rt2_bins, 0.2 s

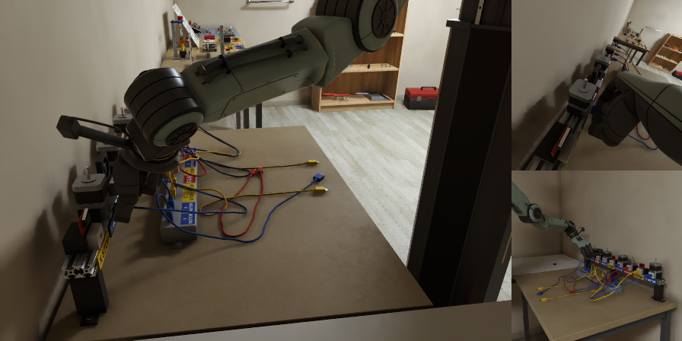R 762 -21 98, 30 -15 -94, -34 -94 4, 4, tips 21 40 128, 24 72 131, 8 55 75, -14 52 68. Base. Camera 835 571 434, -42 -80 -43, -88 47 -1

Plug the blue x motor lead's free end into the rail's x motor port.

0 128 128 128 128 128 128 255 126 129 127 128 128 128 128 128 128 128 128 128 128 128 128
